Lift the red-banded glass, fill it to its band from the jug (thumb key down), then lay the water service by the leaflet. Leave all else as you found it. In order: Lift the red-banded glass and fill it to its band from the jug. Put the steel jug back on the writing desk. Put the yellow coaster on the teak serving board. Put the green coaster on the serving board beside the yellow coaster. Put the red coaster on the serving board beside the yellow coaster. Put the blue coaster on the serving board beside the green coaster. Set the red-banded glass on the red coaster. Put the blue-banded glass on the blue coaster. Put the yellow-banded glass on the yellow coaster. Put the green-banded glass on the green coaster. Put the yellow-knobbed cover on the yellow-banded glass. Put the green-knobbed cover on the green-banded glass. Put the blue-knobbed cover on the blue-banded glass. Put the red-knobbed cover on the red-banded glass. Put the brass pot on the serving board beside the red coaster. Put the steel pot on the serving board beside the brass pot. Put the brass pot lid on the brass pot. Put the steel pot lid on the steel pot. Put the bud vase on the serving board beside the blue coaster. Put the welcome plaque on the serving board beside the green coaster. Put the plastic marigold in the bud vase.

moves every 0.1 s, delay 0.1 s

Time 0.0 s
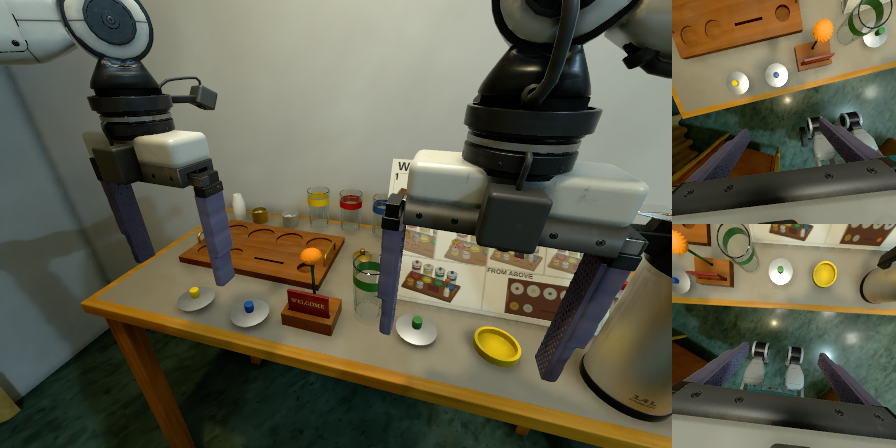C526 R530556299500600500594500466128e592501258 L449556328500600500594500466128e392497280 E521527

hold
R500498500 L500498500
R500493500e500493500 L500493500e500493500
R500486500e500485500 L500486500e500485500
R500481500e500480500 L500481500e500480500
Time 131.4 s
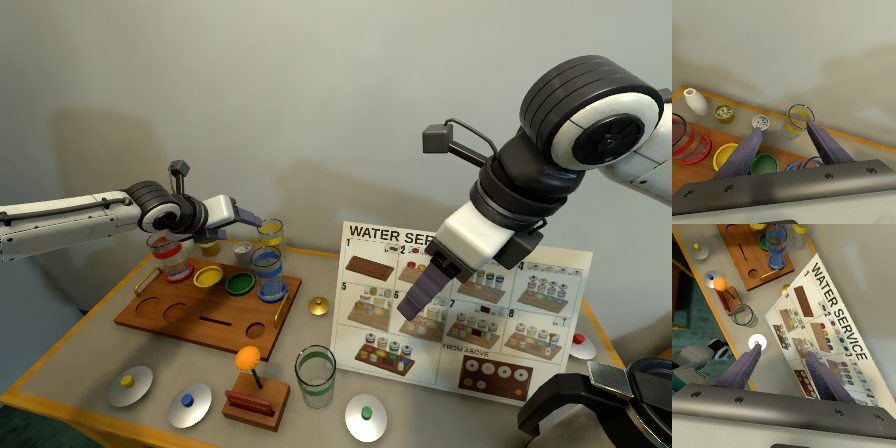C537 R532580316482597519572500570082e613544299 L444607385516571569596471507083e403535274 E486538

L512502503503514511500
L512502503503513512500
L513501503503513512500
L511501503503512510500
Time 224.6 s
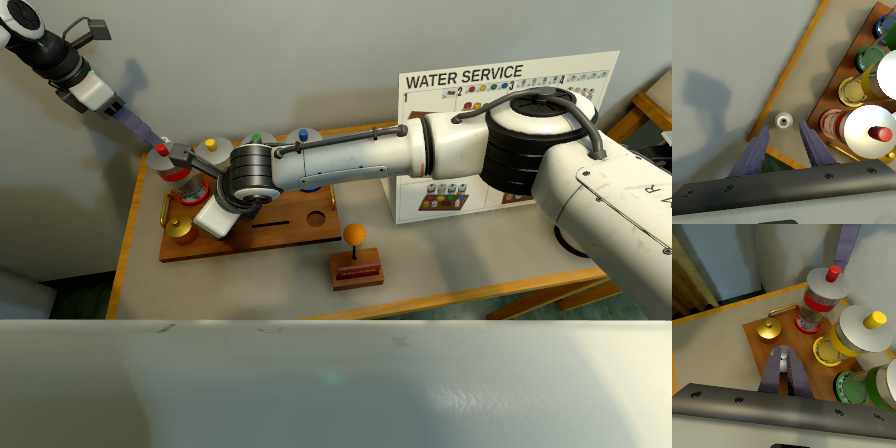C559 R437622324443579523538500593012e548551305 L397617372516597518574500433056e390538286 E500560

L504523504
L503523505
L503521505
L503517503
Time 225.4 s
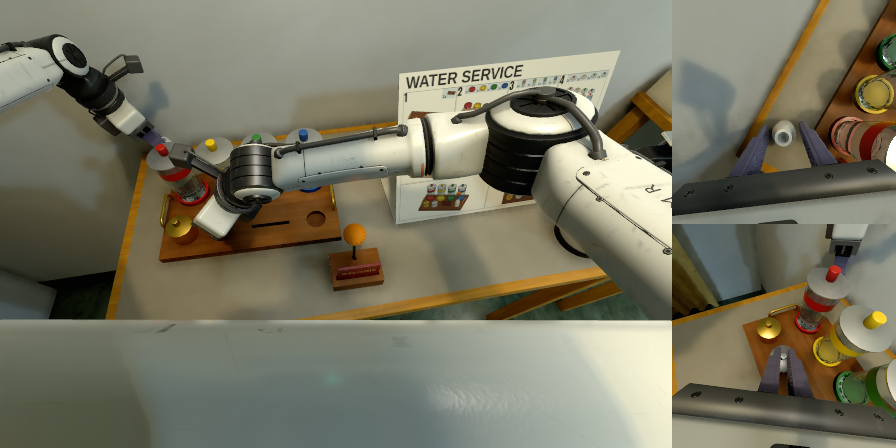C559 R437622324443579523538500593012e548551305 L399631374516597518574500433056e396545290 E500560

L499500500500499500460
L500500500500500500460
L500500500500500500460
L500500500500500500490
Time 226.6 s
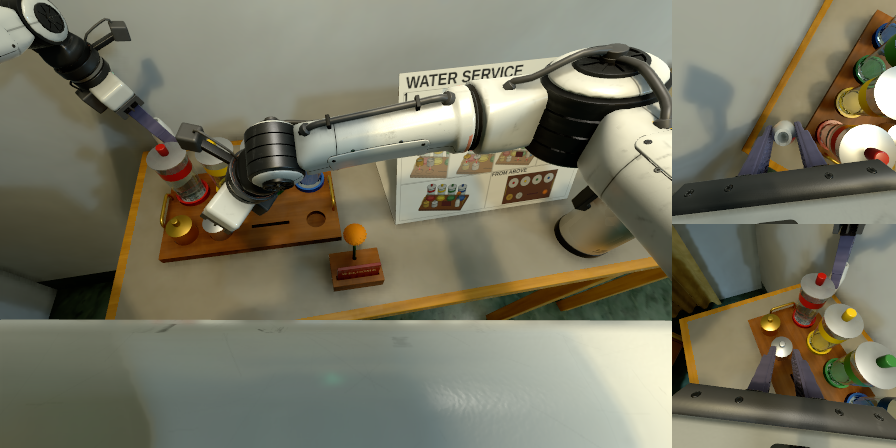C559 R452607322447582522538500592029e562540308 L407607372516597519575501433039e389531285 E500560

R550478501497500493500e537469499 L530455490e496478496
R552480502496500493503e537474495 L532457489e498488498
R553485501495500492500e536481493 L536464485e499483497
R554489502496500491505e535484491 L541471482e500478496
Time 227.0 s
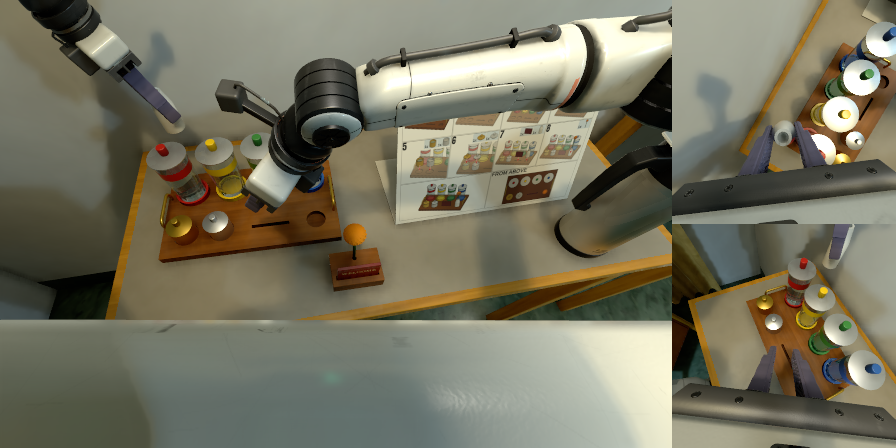C559 R475598322456588518538501592032e579529307 L421589367516597518575500433039e387523283 E500560

R555493502496500491500e533487489 L545478478
R556498501496501491503e533490487 L546488475
R557500502496501491500 L547494474
R557502501495500491503 L548500473
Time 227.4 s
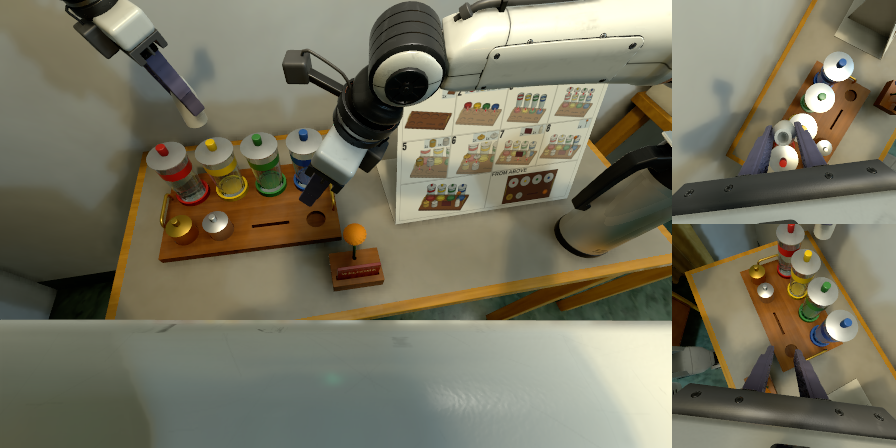C559 R496597324466593515539500592037e595525301 L439583358516597518575501434039e388517283 E500560

R557502501495500491500 L547502473
R557501502496501491503 L547503473
R557501502496501491500e525494481 L547507473e515493511
R557501501496500491503e523494481 L546513474
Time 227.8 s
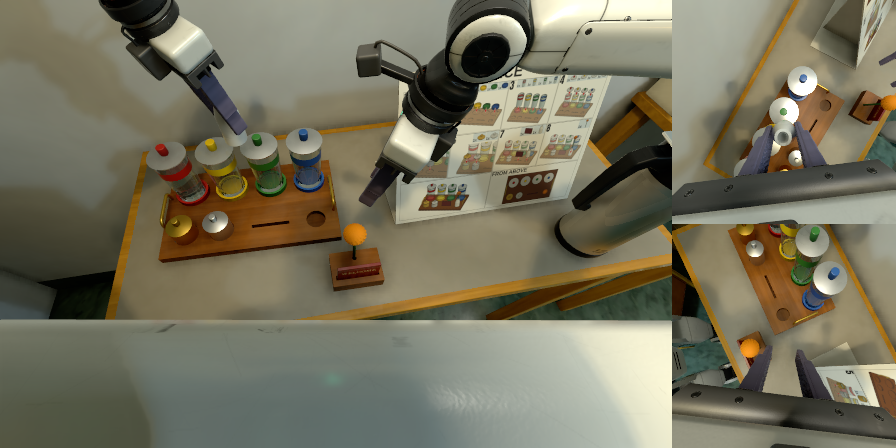C559 R524597325480598508540501592043e608523293 L463585345516597518575500433039e393515287 E500560

R556501502496500491500e522496481 L542521477
R556501502496501491503 L538530479
R556501502496501491500 L532538483
R554500501496500491500 L527544488
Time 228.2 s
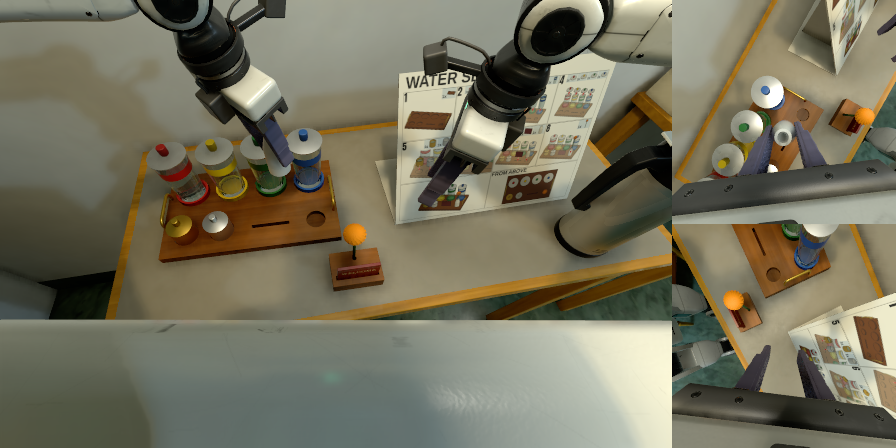C559 R546598326491599504541500591049e618523284 L479596337516597518575500433039e402518294 E500560

R544500501497500493500 L521548492
R531500501498500495500 L517548494
R517500500499501496500 L512540495e514520508
R505500500499500498503e499496500 L509529497e511512507
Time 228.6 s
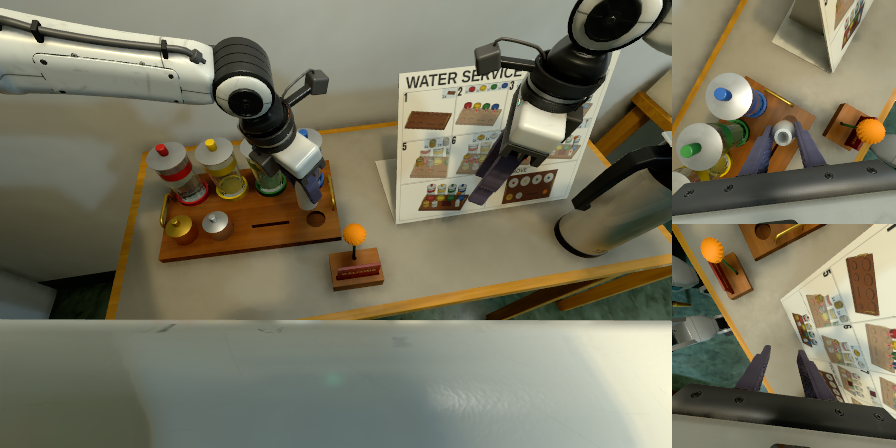C559 R563597327499600500541500591049e622523280 L488617333516597518574500433039e410528299 E500560

R500500500 L504514499
L500504499
L500499500
hold
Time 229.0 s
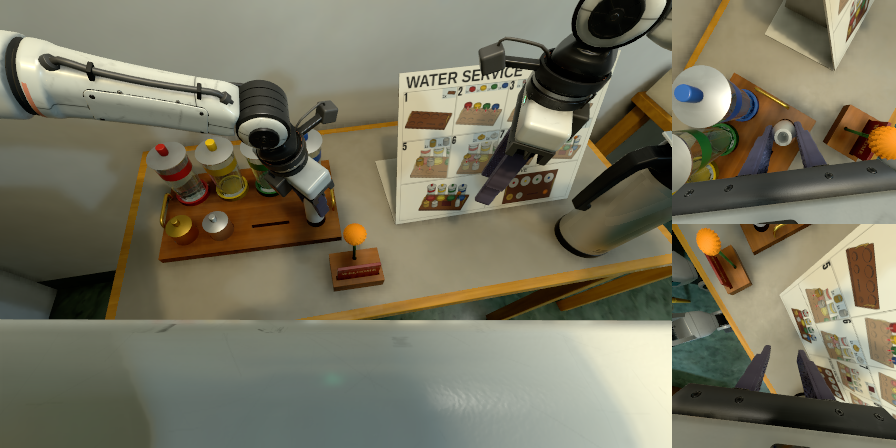C559 R564597327500600499540501591052e622522280 L489622333516597518574500433039e411530300 E500560

hold
hold
hold
L500504500
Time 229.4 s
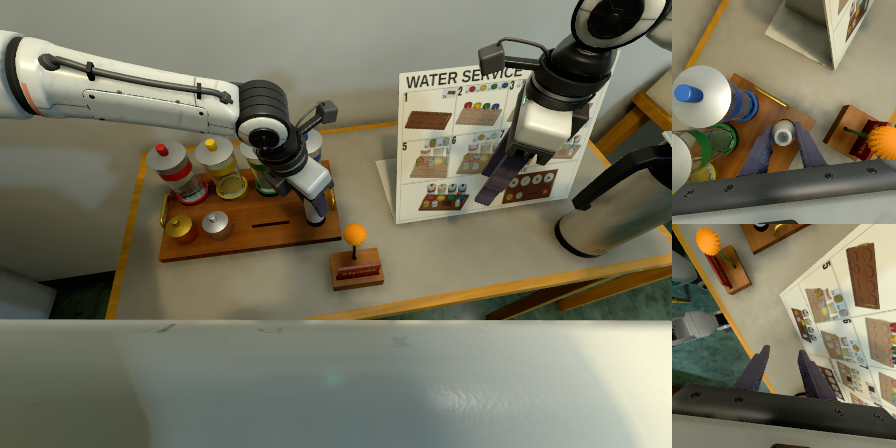C559 R564597327500600499541501591052e622522280 L489622333516597518574500433039e411530300 E500560

L500508499
L500510499
L500510499
L500510500
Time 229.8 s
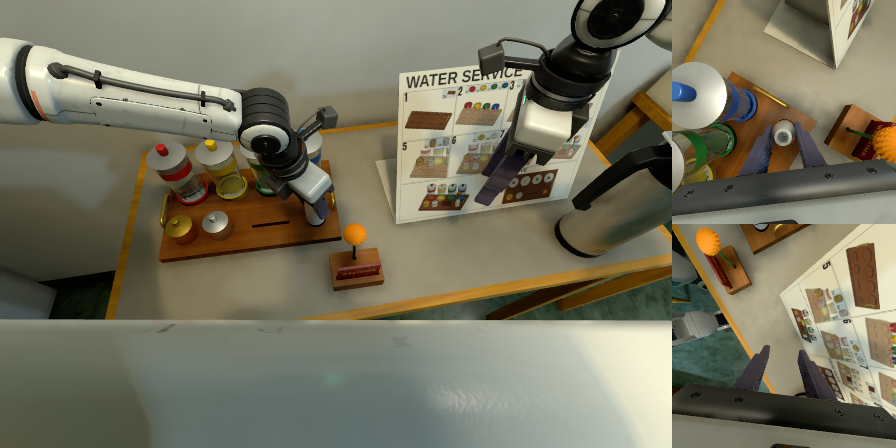C559 R564597327500600499540501591052e622522280 L489626333516597518574500433039e412532300 E500560

L500509500
L500506500
hold
hold
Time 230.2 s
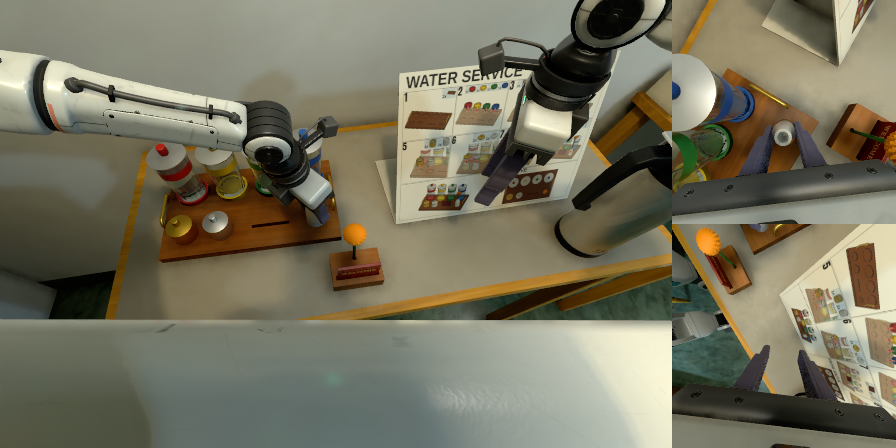C559 R564597327500600499540501591052e622522280 L490629333516597518574500433039e412534301 E500560

L499501500500500500516
hold
hold
hold
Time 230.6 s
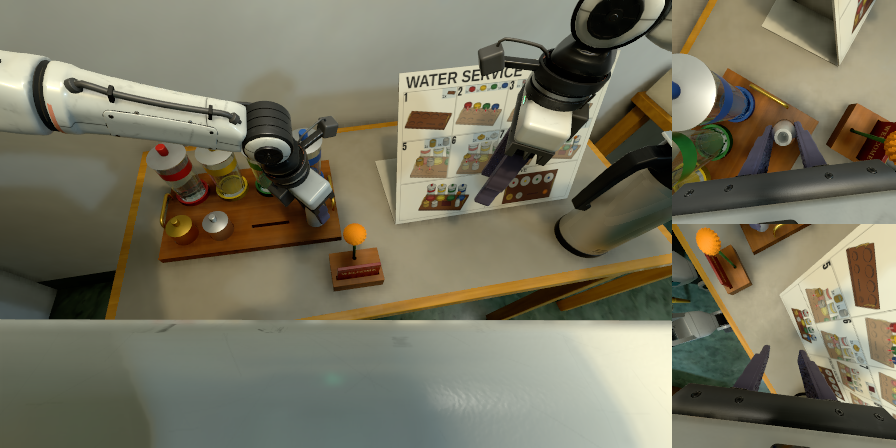C559 R564597327500600499540501591052e622522280 L489629333516597518574500433053e412534301 E500560

hold
hold
L500498500
L499487498
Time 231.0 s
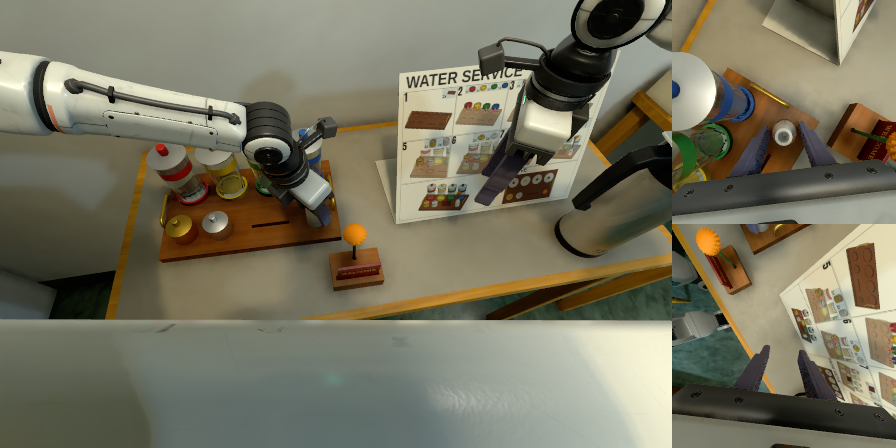C559 R564597327500600499541501591052e622522280 L489629333516597518574500433055e412534301 E500560

L496475496
L494467494
L495464492500501500496e489477494
L498468487500504500500
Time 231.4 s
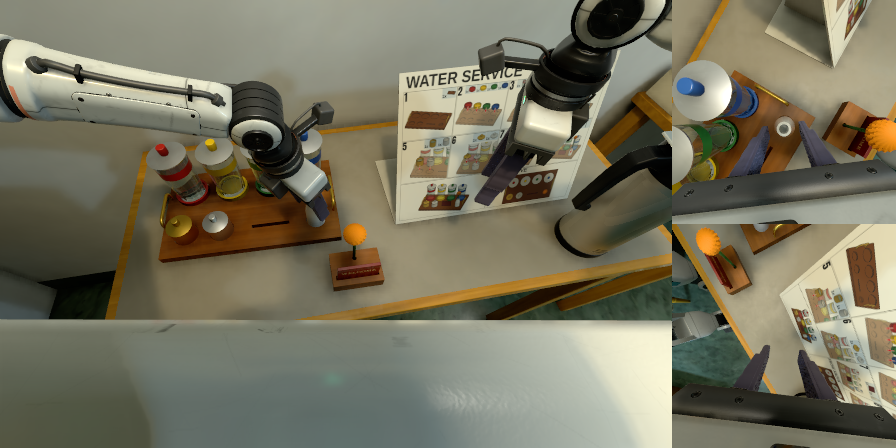C559 R564597327500600499540501591052e622522280 L487616330517597518574500433055e408526298 E500560

L503476482500508500490
L508489476500513499500
L512501473500516498493
L514506472500516498500
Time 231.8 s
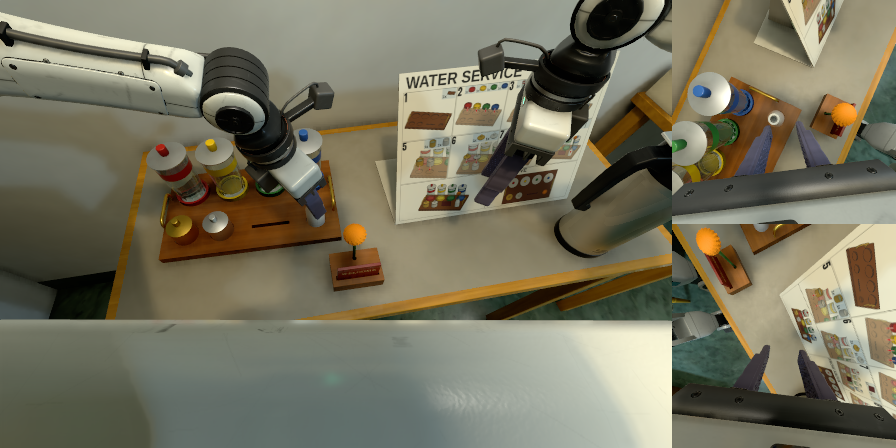C559 R564598327500600499541501591052e622523280 L490610320521596516561500421038e405524297 E500560

L515506471501517499493
L514505471501517499500e506501503
L514505471500517498494e507501503
L514505472500517498500
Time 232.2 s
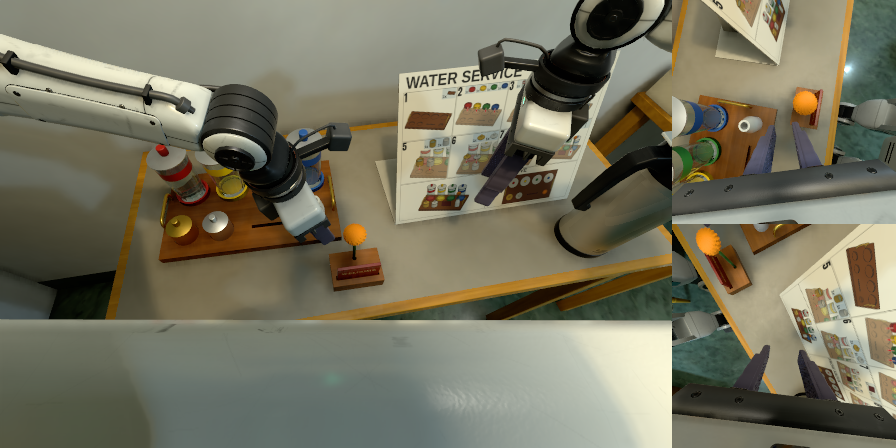C559 R564598327500600499541501591052e622522280 L496612309526596512541500409025e408525298 E500560

L513505473501515498496
L510504478501512499500
L507503484500509499500
L504502491499505499500
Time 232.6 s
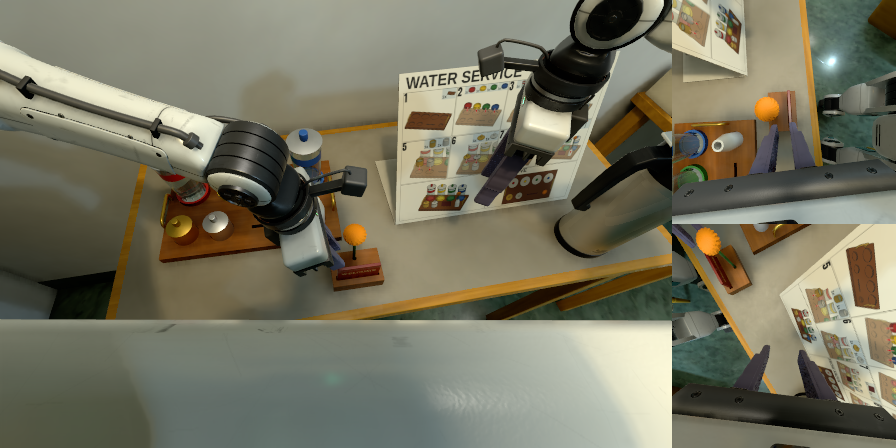C559 R564598327500600499541501591052e622523280 L502614299530595507521501402021e410527300 E500560

hold
L500500500500500500500
hold
L500501501
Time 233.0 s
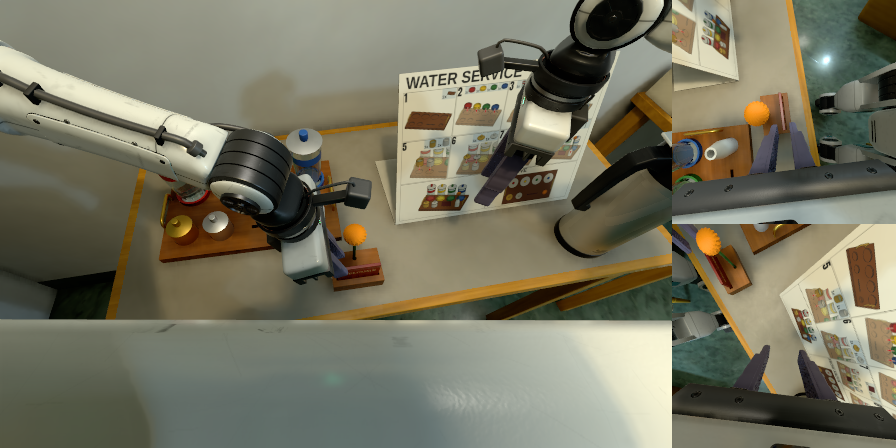C559 R564598327500600499540501591052e622523280 L502614297530595506518500402021e411527300 E500560

L501506502500502500500
L503512503500504500500
L504517503500504500500
L505519501
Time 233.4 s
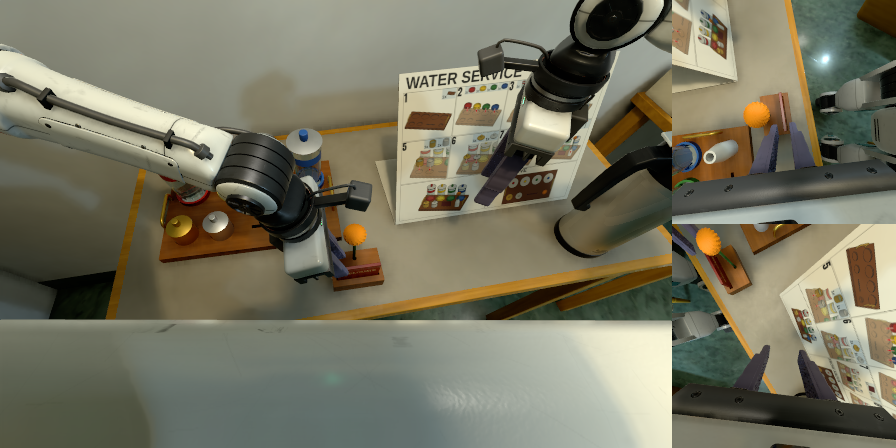C559 R564598327500600499541501591052e622523280 L503619298530595504514500401021e412530301 E500560

L505517501
L505514501
L503508501
hold
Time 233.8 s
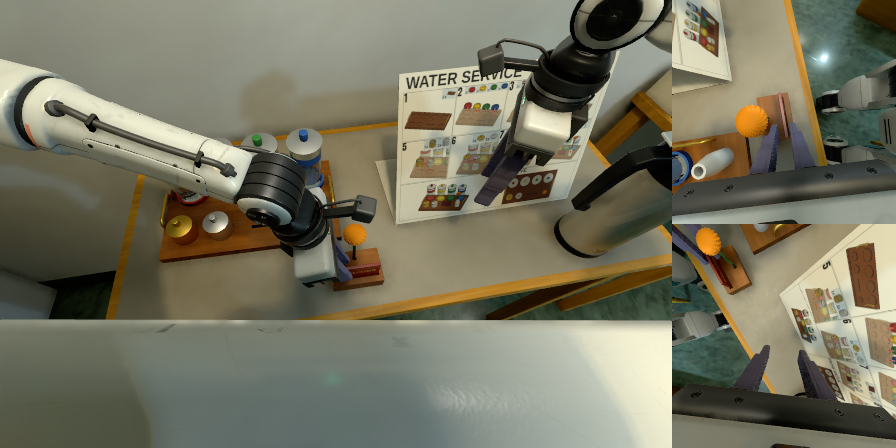C559 R564598327500600499541501591052e622523280 L505625299530595504513500401021e415534302 E500560

hold
L500500500500500500479
L500500500
hold
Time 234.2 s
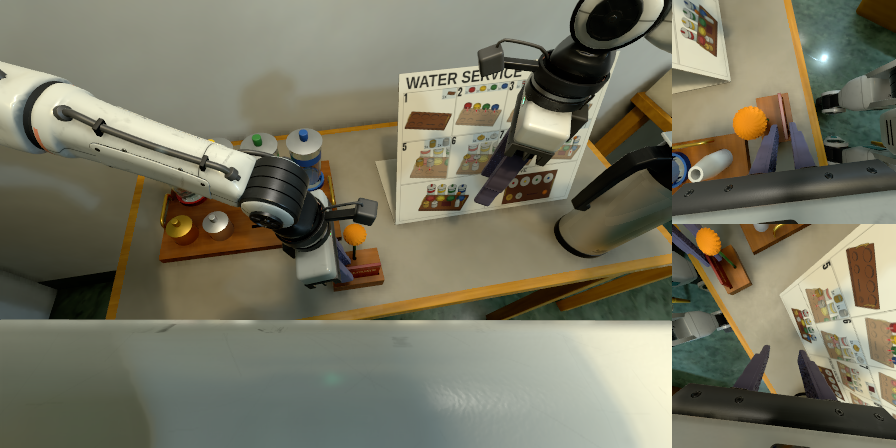C559 R564598327500600499541501591052e622523280 L505625299530595504514500401021e415534302 E500560

hold
hold
hold
R499500500 L500499500
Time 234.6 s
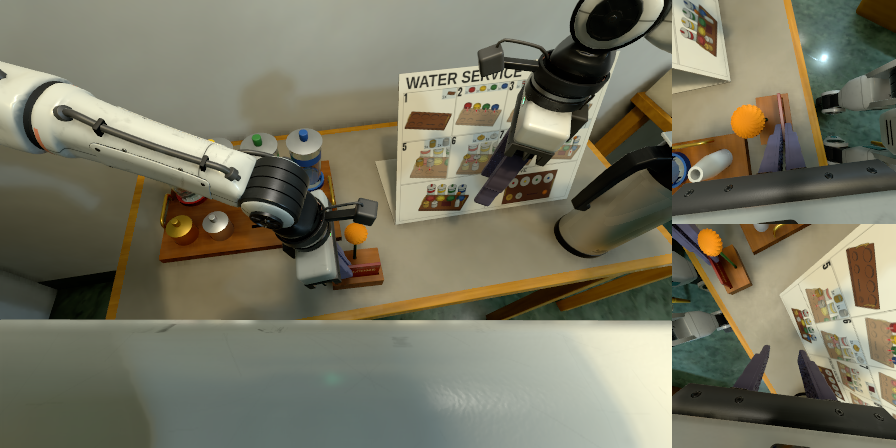C559 R564598327500600499541501591052e622523280 L505625299530595504513500401005e415534302 E500560

R492500498500496502500 L500492500e499492501
R484500496500491505500 L499485499e497488499
R478500494500487507500 L494480491e492486497
R474499493500485508500 L486479484
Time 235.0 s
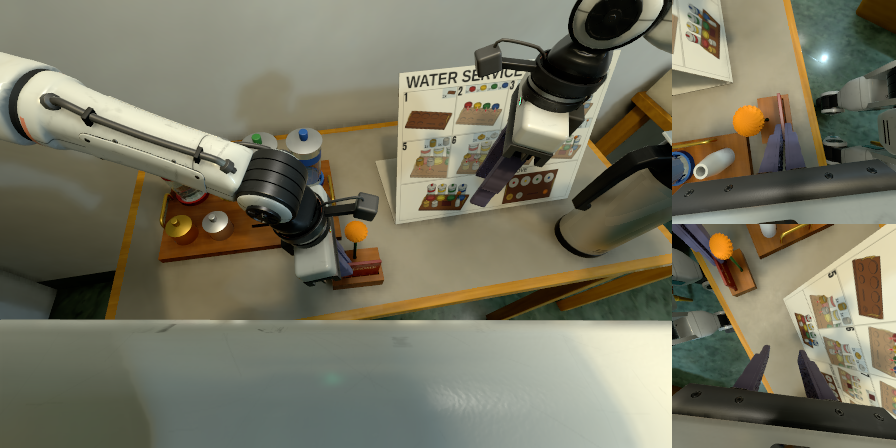C559 R559597325496600499532503595052e621523281 L505620298531595504514500401005e413529301 E500560

R472499492500484508500 L471486491
R472500492499484508500 L457495501
R472500492499484508500 L452499508500499500500
R472499492499484509500 L452501512e456495468
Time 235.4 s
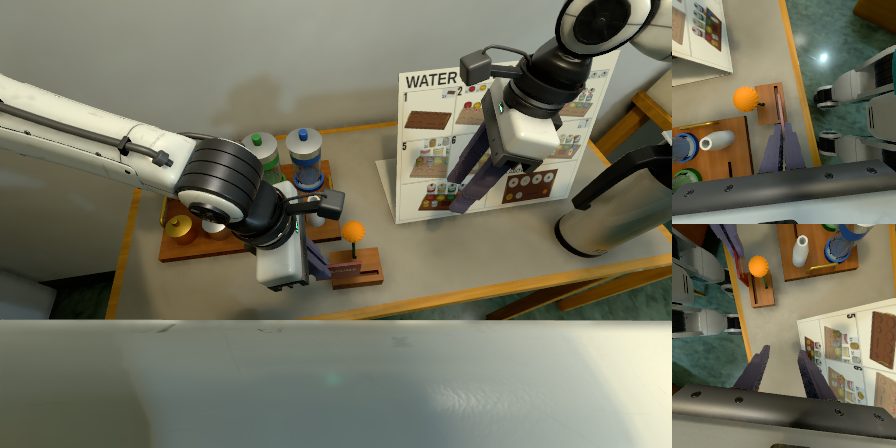C559 R546597321483598495504506600052e619525283 L487615296531595505514501401005e396527291 E500560

R473499491499484509500 L455502519e464496469
R473499491500484509500 L459504526e472499473
R473499492500484508500 L465506534499499501500e482501482
R473499492499484508500 L472508539e492502492
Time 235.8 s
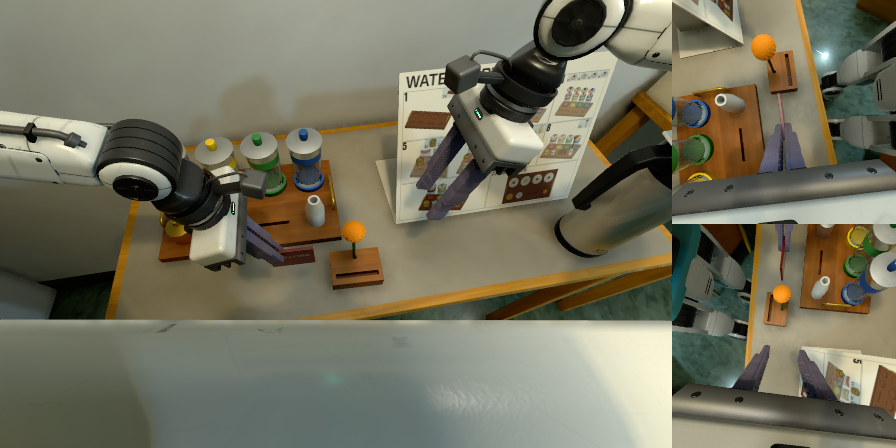C559 R535597317474596489481506598052e616527287 L471617305531595505515500401005e383526279 E500560

R473500491499484509500 L477509542e500504500
R473499491500484509500e490506509 L480508543501499500500e501505502
R474499491499485508500e488505510 L485506535e504504505
R475499492499485508500e487505511 L490504525
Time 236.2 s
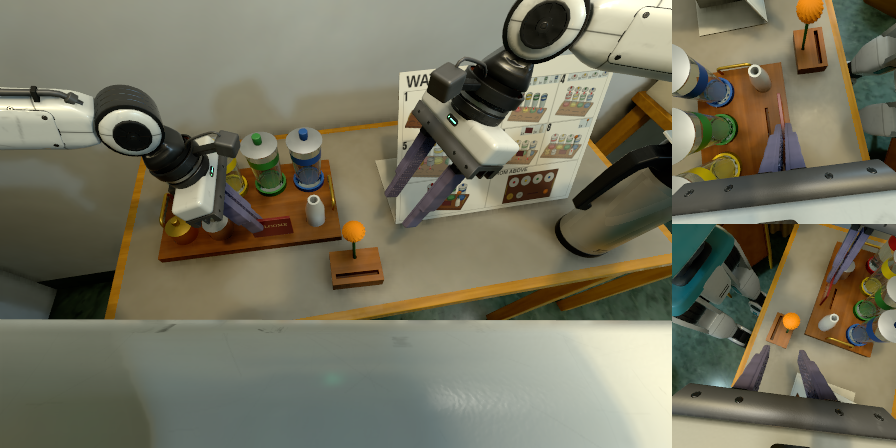C559 R522596313465591479455503589052e611530291 L460620324531595504516499401005e383528280 E500560

R479499493500487507500e491507508 L495503514
R485499494500491505500e493506506
hold
R498500499500499501500
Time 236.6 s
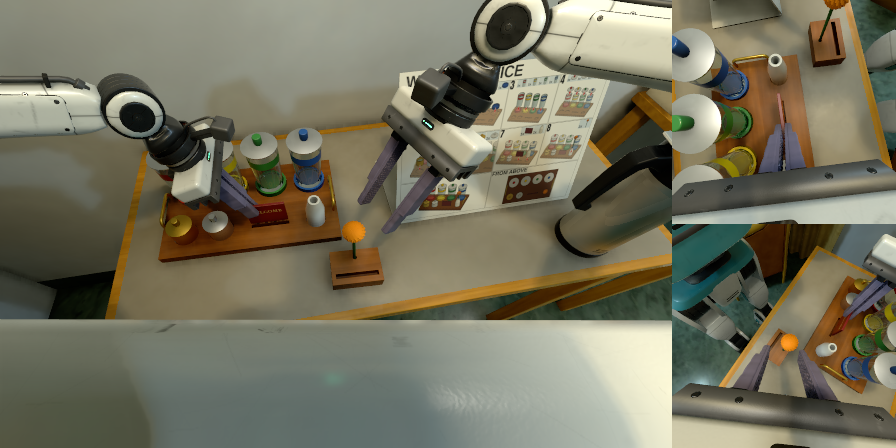C559 R515596310462588473442500581052e607532294 L459621328531595505516500401005e384528280 E500560

hold
hold
L499504499
L498509499
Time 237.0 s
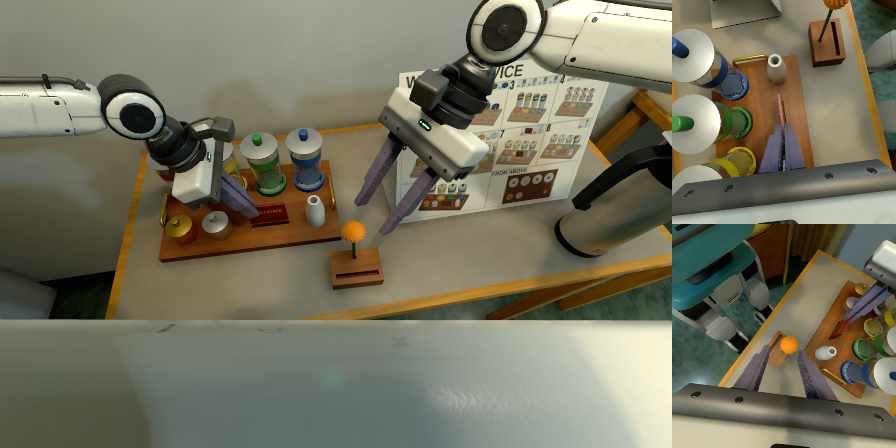C559 R515596310461588473442499581052e607532294 L459621328531595505516500401005e384529280 E500560

L499511499
L500511500
L500511500
L500510500
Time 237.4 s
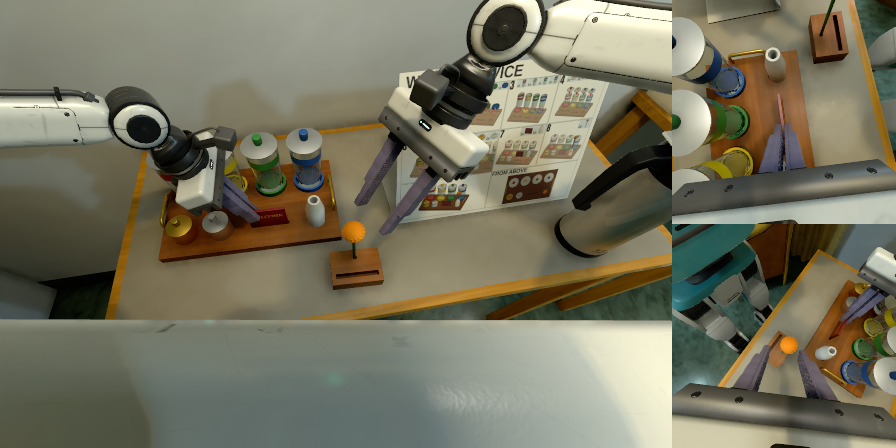C559 R515596310461588473442500581052e608532294 L458626327531595505516500401005e384531281 E500560

L500506500
hold
hold
R493506502
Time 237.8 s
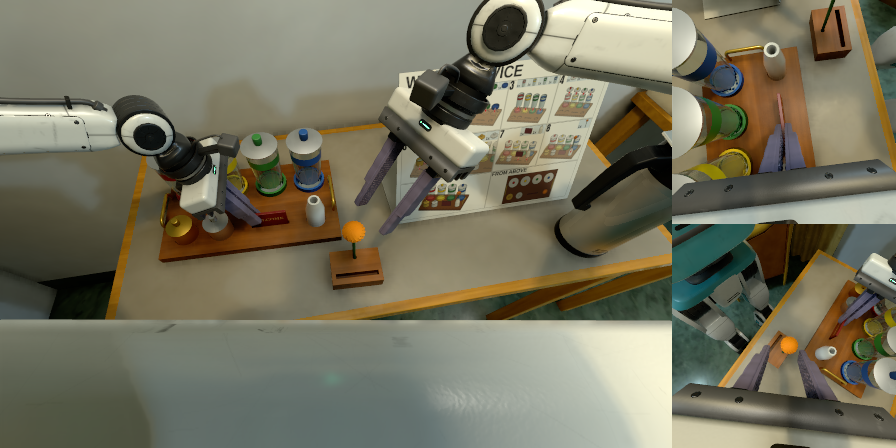C559 R515596310461588473442499581052e607532294 L458628327530595505516500401005e384532281 E500560

R486512503499499500500
R485518499
R487522496
R490522494
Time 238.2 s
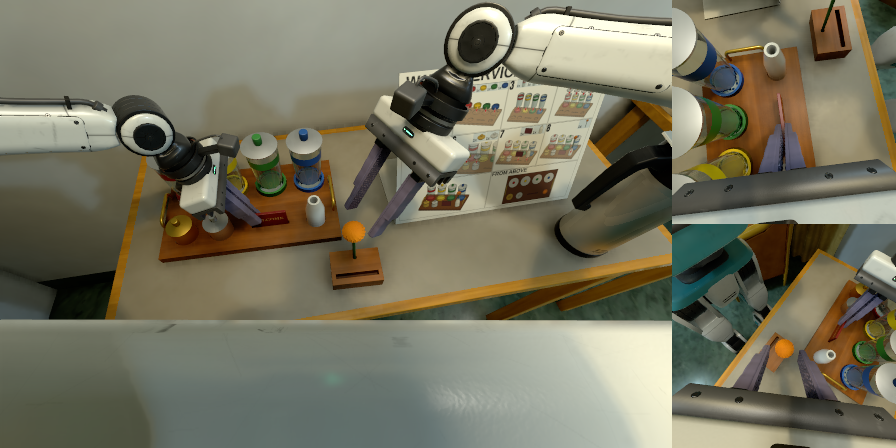C559 R510602310462588472441501581052e602536297 L458628327531595505516500401005e385532281 E500560

R492518495
R496510497
R499503499
hold
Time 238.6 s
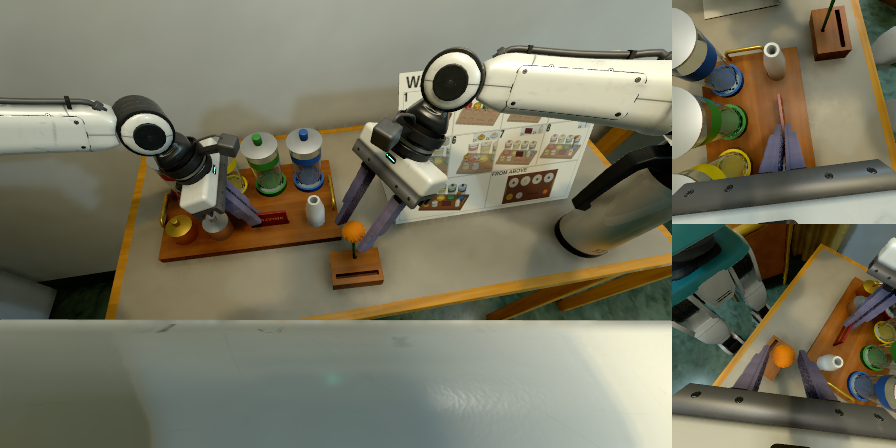C559 R507608308462588472441500581052e601539298 L458628327531595505516500401005e384532281 E500560

R500500500500500500460 L500501500500500500516
R500500501500500500460
R500500501500500500460
R500500500
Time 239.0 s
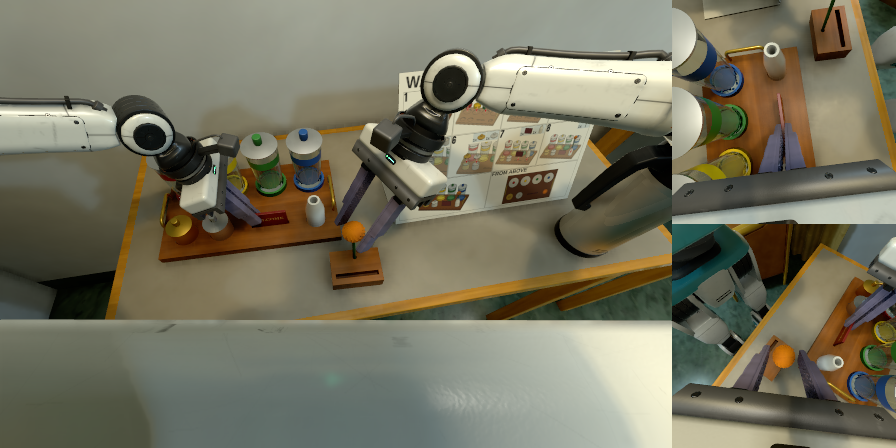C559 R507608308462588472441500581052e601539298 L458628327530595505516500401005e384532281 E500560

R500500500500500500460
R500500500500500500490
R500499500500500500490 L499498500
R500492500500500500490 L496488500
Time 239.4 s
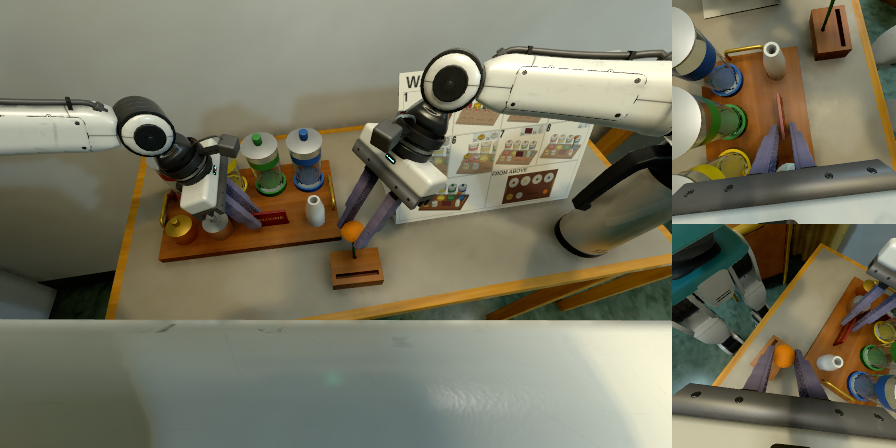C559 R507608308462588472441500581036e601539298 L458628327530595505516500401021e384532281 E500560

R500484500e500488501 L493476499500500500505
R500481500e501487501 L490469496e490486488
R499479500 L487467492500500500533e486485482
R497472503500501500500 L484469483e482488475
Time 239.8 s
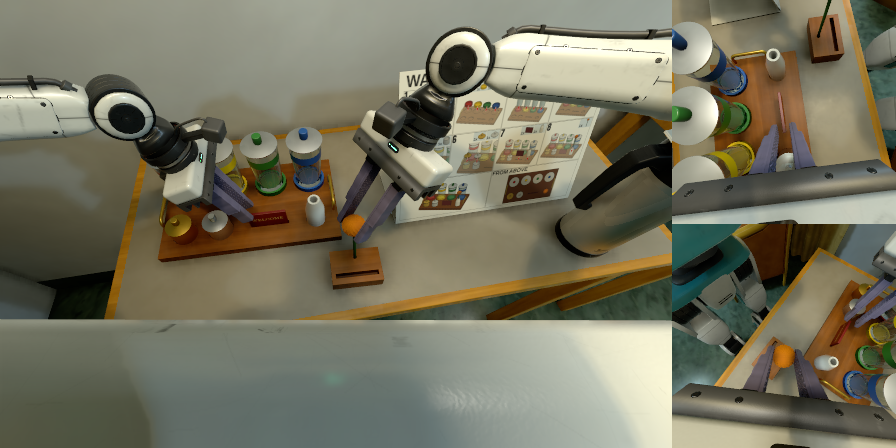C559 R507600308462588472441500581036e601534298 L454615325531595506516501401021e379526275 E500560

R493466508500502500500 L481472474499500500540
R484466520500505500500 L480474469499500500540
R475472532500508499500 L480475468500500500540
R470480538499510499500 L480476468499500500534
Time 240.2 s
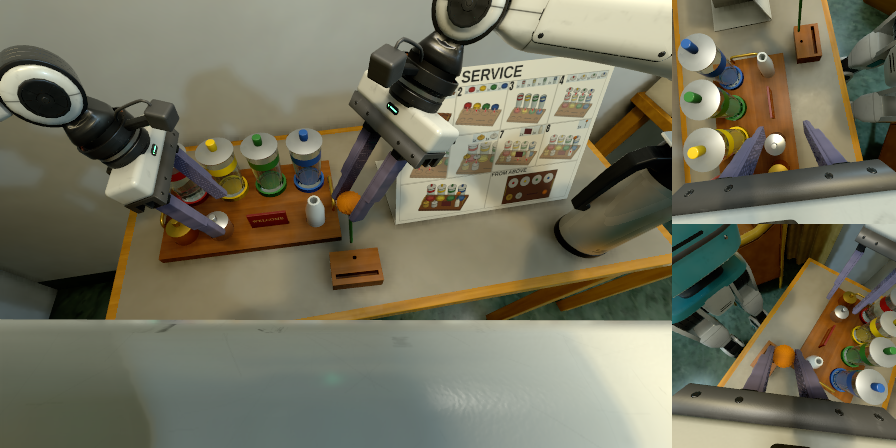C559 R501588315460588474446500584036e594528302 L446605314531595506517501401090e370525258 E500560

R469487539500510500500 L481477469499501500528
R475495532501508501500e474496509 L485481475
R481499524501507501500e480495506 L490487482
R490500514e489497503 L495494490
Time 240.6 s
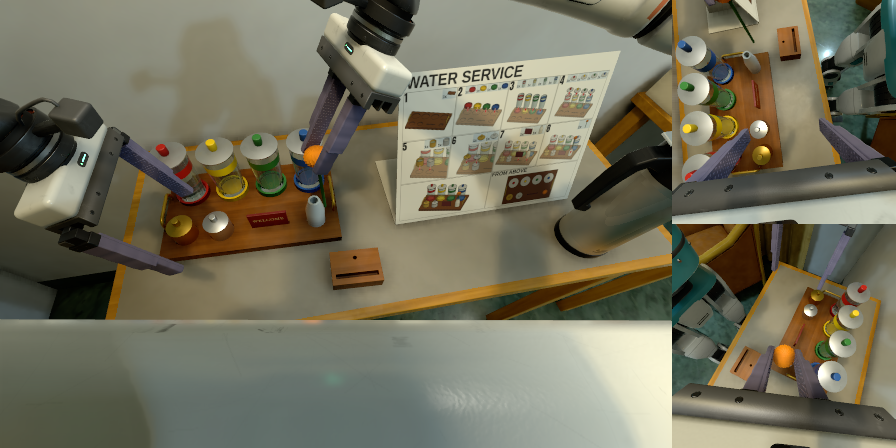C559 R488583330457588479458501591036e582526306 L439595301531595506516501401128e366528244 E500560

Re497501501
L500500500
hold
R500501500501500500500
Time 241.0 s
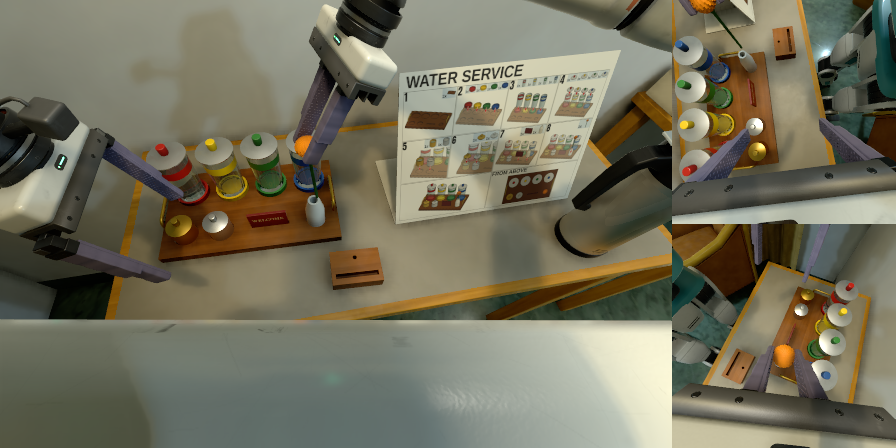C559 R488583332457588480459501591036e581526306 L438594300531595505516500401128e365528243 E500560

R500501500502500502500
R500501500503500504500
R500501500503500504500
R500501500503500504500
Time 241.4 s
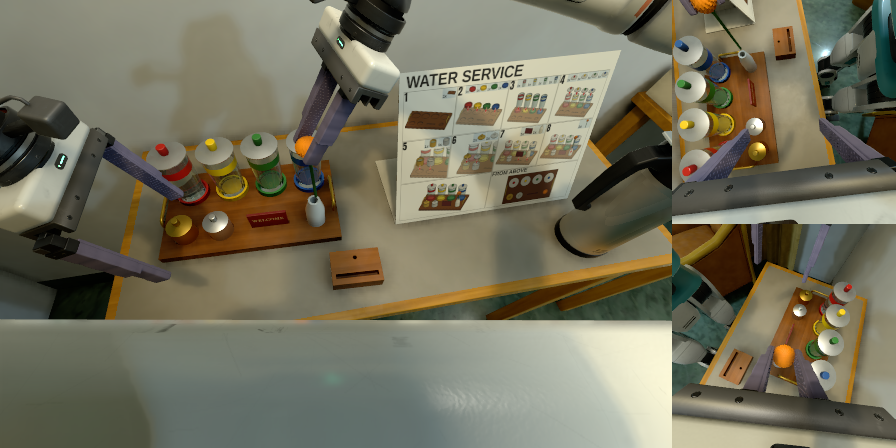C559 R487583332453587484460495591036e584527305 L438594300531595505516500401128e365528243 E500560

hold
hold
hold
R500506499
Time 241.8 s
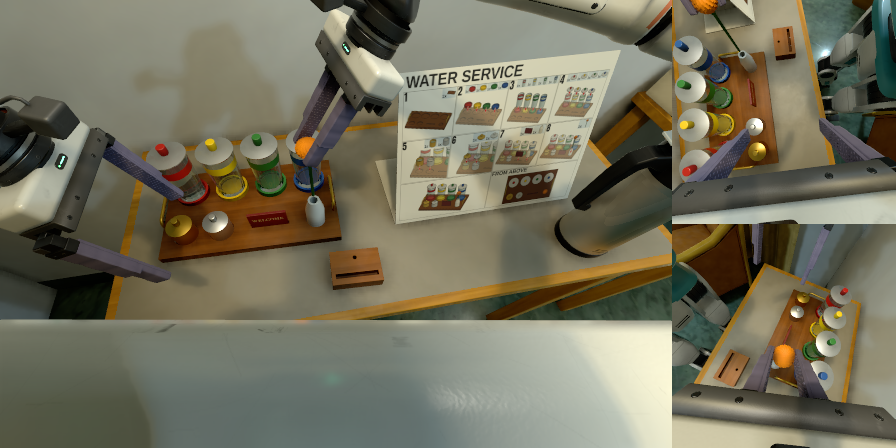C559 R488583332451586485460493591036e586528305 L438594300531595505516500401128e365528243 E500560

R500511499
R500516499
R500519500
R500520500
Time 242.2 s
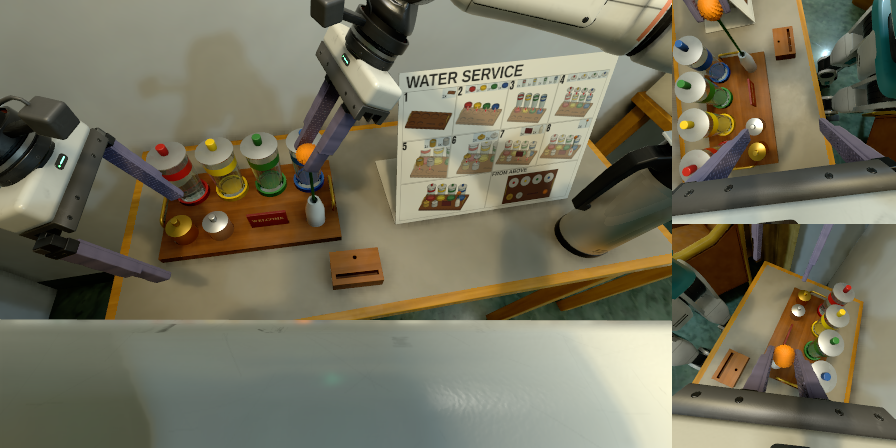C559 R487589331451586485460493591036e586531305 L438594300531595505516500401128e365528243 E500560

R500519500e500507500
R500519500e500505500
R500519500
R500519500
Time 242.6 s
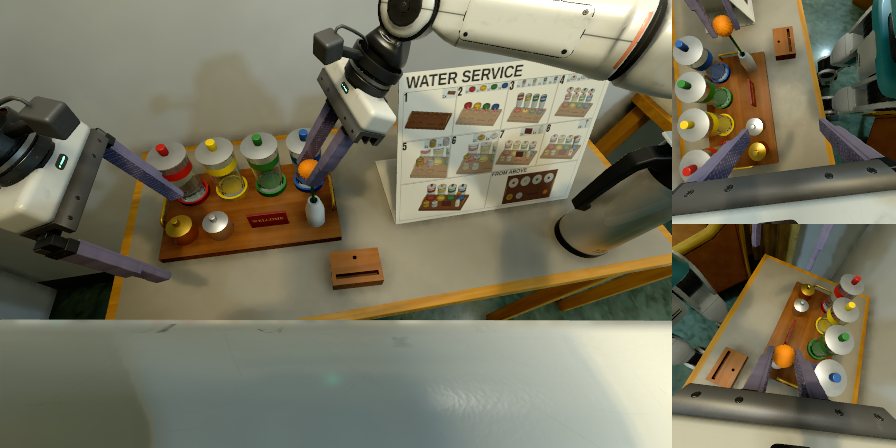C559 R487598331451586485460493591036e586534305 L438594300531595505516500401128e365528243 E500560

R500517500
R500510500
hold
hold
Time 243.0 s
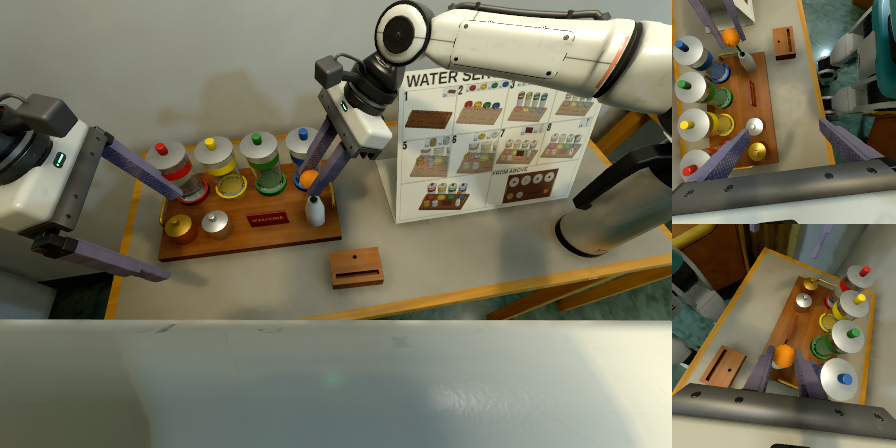C559 R487602331451586485460493591036e586537305 L438594301531595505516500401128e365528243 E500560

R501502500500500500515
hold
hold
hold
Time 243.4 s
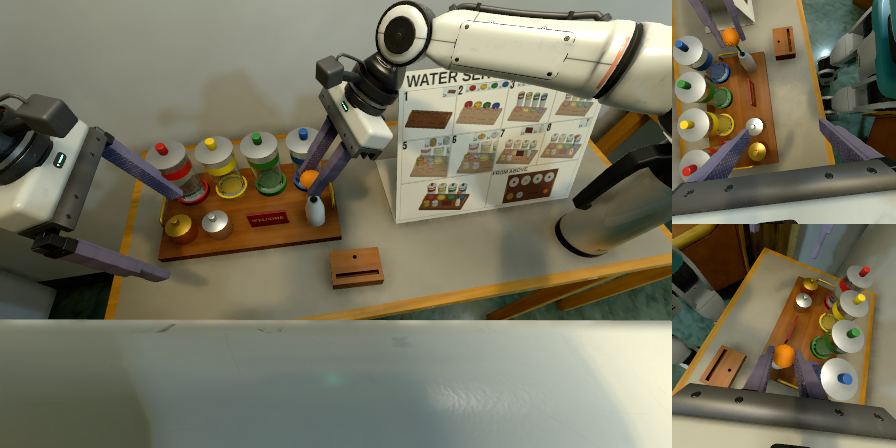C559 R487602331451586485460493591036e586537305 L438594301531595505516500401128e365528243 E500560

hold
hold
hold
hold
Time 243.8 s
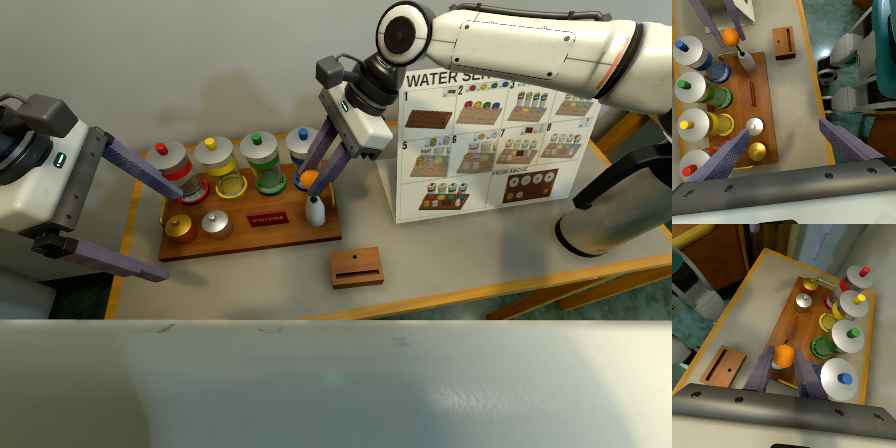C559 R488603331451586485460493591051e586537305 L438594300531595505516500401128e365528243 E500560

hold
R500499500
R504492501
R510480504
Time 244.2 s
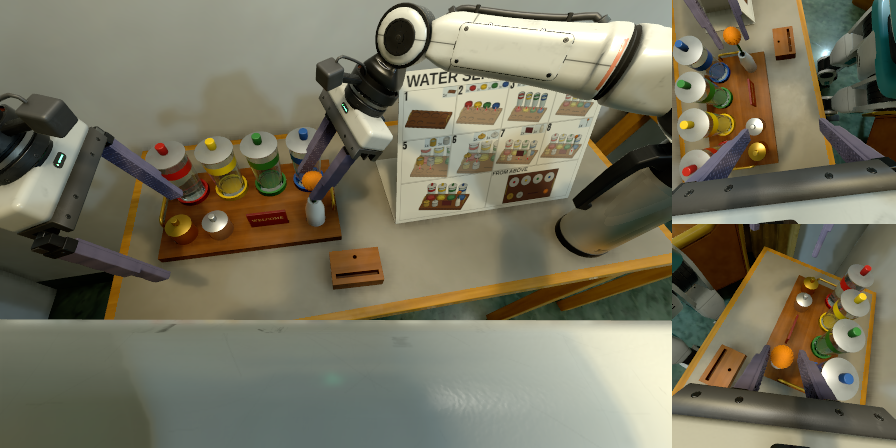C559 R488602331451586485460493591051e586536305 L438594300531595505516500401128e365528243 E500560

R517470504500500500505
R521465503e516482494
R526464496500500500540e522479490
R531465485
